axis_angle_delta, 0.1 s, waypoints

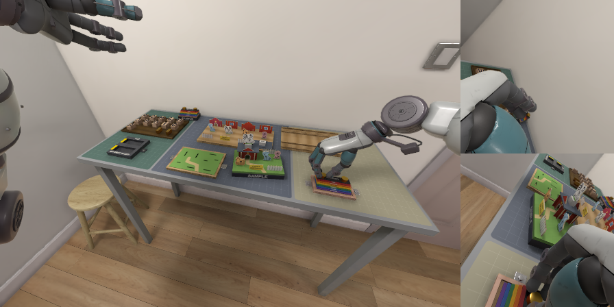R 707 -254 49, -1 -1 -100, 26 97 -1, 12, tips 21 43 153, 33 75 154, 8 75 154. L 656 299 447, 76 -62 -21, -54 -77 33, 119, tips 21 14 152, 30 -130 154, 6 -130 154. Base. Camera 248 12 457, 78 11 -62, 14 -99 0

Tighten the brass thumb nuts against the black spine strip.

right position: -0.1 0.1 -0.1; rotation: 0.25 -0.06 0.97 1.1; gripper: 0.0; thumb: 0.1 0.3 -0.1; index: 0.0 -0.2 0.0; middle: 0.0 -0.2 -0.1
left position: 0.1 0.0 -0.1; rotation: 0.12 0.70 0.71 0.1; thumb: 0.0 0.0 0.0
base: 0.0 0.0 0.0
